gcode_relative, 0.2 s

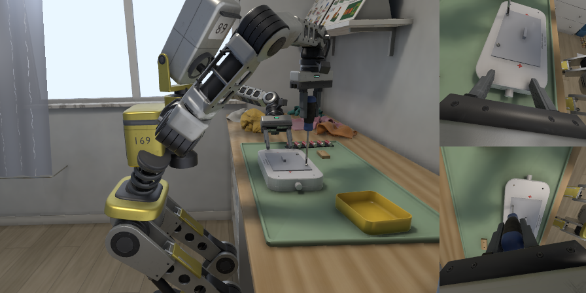R 412 -61 213, 0 0 -100, -95 -32 0, 29. L 368 142 63, 0 -75 -66, -100 0 0, 70. Base. Camera 136 -999 383, 1 96 -27, 100 -2 -2

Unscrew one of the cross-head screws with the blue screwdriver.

T1 G91 G1 X0.3 Y-0.2 Z-4.6 A0.0 B-0.2 C-1.1 S0.3
